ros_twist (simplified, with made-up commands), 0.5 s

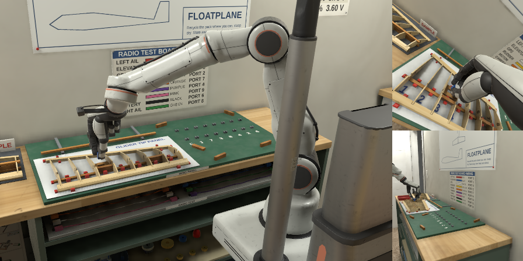R 511 422 79, 6 3 -100, 100 4 7, 8, tips 22 51 177, 33 81 178, 9 81 178, -14 59 84, -31 57 76. Camera -654 720 669, 80 -45 -40, -47 -88 4

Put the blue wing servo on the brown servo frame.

twist: {linear: {x: -0.001, y: 0.001, z: -0.026}, angular: {x: 0.01, y: 0.02, z: 0.04}}
gripper: {position: 0.000}
thumb: {thumb_x: 0.000, thumb_y: 0.000, thumb_z: 0.000}
index: {index_x: 0.000, index_y: 0.000, index_z: 0.000}
middle: {middle_x: 0.000, middle_y: 0.000, middle_z: 0.000}
ring: {ring_x: 0.000, ring_y: 0.000, ring_z: 0.000}
little: {little_x: 0.000, little_y: 0.000, little_z: 0.000}
